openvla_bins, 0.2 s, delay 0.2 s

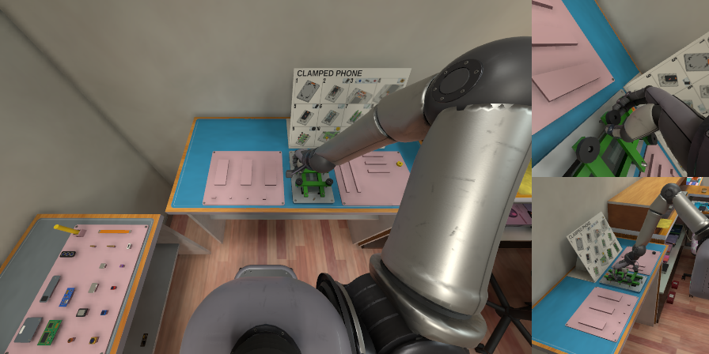R 120 -34 659, 0 52 85, -16 -84 51, 24, tips 11 20 104, 20 56 105, 5 56 105, -9 35 47. Base. Head 0 59. Camera 603, 0 -52 -86

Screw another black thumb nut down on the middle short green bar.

128 128 128 128 90 64 95 128 128 128 128 128 128 128 128 128 128 128 130 128 128 128 128 128
